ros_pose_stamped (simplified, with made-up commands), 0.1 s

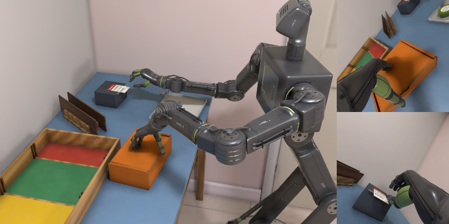R 620 -482 130, 78 -34 -53, 49 -20 85, 19, tips 15 30 124, 21 64 125, 4 65 125, -12 65 122, -28 67 109. L 560 48 108, -6 6 -100, -78 62 8, 96, tips 15 12 123, 21 -106 124, 4 -107 125, -13 -107 121, -28 -105 102. Base. Camera 581 1248 996, -7 -85 -52, -100 8 -1
right_pose: {position: {x: 0.6204, y: -0.4824, z: 0.1302}, orientation: {x: 0.729, y: 0.483, z: 0.265, w: 0.406}}
right_gripper: {position: 0.0192}
right_thumb: {thumb_x: 0.0145, thumb_y: 0.0300, thumb_z: 0.1241}
right_index: {index_x: 0.0211, index_y: 0.0638, index_z: 0.1251}
right_middle: {middle_x: 0.0037, middle_y: 0.0646, middle_z: 0.1249}
right_ring: {ring_x: -0.0124, ring_y: 0.0648, ring_z: 0.1218}
right_little: {little_x: -0.0275, little_y: 0.0671, little_z: 0.1092}
left_pose: {position: {x: 0.5601, y: 0.0483, z: 0.1079}, orientation: {x: 0.437, y: -0.899, z: -0.041, w: 0.013}}
left_gripper: {position: 0.0960}
left_thumb: {thumb_x: 0.0149, thumb_y: 0.0124, thumb_z: 0.1229}
left_index: {index_x: 0.0211, index_y: -0.1059, index_z: 0.1242}
left_middle: {middle_x: 0.0040, middle_y: -0.1072, middle_z: 0.1254}
left_ring: {ring_x: -0.0129, ring_y: -0.1073, ring_z: 0.1214}
left_little: {little_x: -0.0280, little_y: -0.1049, little_z: 0.1019}
base: {forward: 0.0000, left: 0.0000, turn_left: 0.000}

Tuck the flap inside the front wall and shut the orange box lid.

right_pose: {position: {x: 0.6341, y: -0.4885, z: 0.1005}, orientation: {x: 0.729, y: 0.483, z: 0.266, w: 0.406}}
right_gripper: {position: 0.0193}
right_thumb: {thumb_x: 0.0146, thumb_y: 0.0297, thumb_z: 0.1242}
right_index: {index_x: 0.0211, index_y: 0.0643, index_z: 0.1249}
right_middle: {middle_x: 0.0038, middle_y: 0.0648, middle_z: 0.1250}
right_ring: {ring_x: -0.0124, ring_y: 0.0647, ring_z: 0.1219}
right_little: {little_x: -0.0275, little_y: 0.0669, little_z: 0.1092}
left_pose: {position: {x: 0.5575, y: 0.0495, z: 0.1009}, orientation: {x: 0.435, y: -0.899, z: -0.053, w: 0.022}}
left_thumb: {thumb_x: 0.0150, thumb_y: 0.0124, thumb_z: 0.1230}
left_index: {index_x: 0.0207, index_y: -0.1060, index_z: 0.1240}
left_middle: {middle_x: 0.0055, middle_y: -0.1030, middle_z: 0.1269}
left_ring: {ring_x: -0.0129, ring_y: -0.1067, ring_z: 0.1215}
left_little: {little_x: -0.0281, little_y: -0.1051, little_z: 0.1020}
